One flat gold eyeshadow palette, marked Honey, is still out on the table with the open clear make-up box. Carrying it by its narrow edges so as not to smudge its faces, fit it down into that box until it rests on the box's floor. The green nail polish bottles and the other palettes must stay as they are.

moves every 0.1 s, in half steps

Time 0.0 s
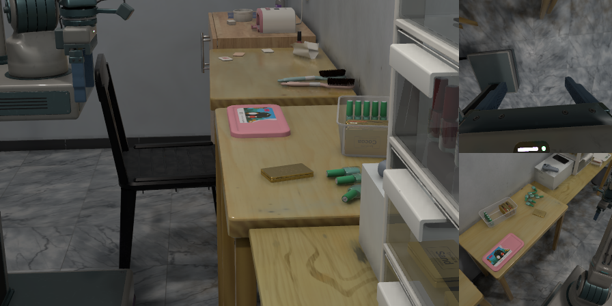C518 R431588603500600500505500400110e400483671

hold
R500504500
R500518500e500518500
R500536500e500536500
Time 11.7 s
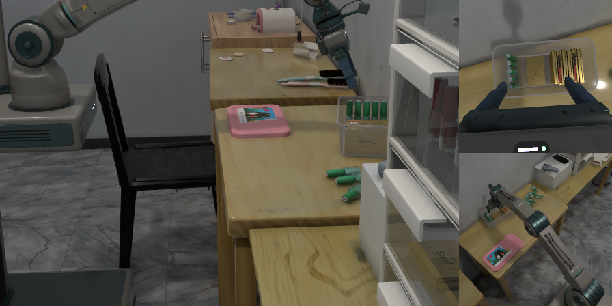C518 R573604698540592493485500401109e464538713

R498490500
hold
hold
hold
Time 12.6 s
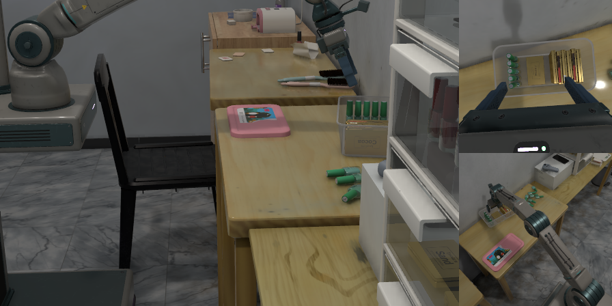C518 R573604698540592493485500401109e463538713

done
